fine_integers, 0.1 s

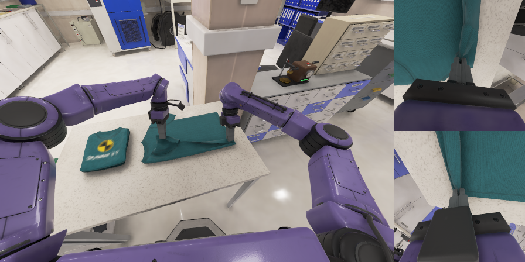R 496 -201 35, -40 -7 -91, 90 16 -41, 4. L 504 114 79, -40 6 -91, -90 13 41, 4. Base. Head -5 50. Camera 127 -7 543, 64 -6 -77, -9 -100 0
49573,-20056,3475,-18159,-21777,4632,384,50417,11432,7886,18582,-21383,-4583,401,0,0,0,-876,8716

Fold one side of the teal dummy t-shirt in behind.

50043,-19989,3035,-17908,-21490,5044,0,51899,11643,5847,17417,-22082,-5285,0,0,0,5,-901,8718
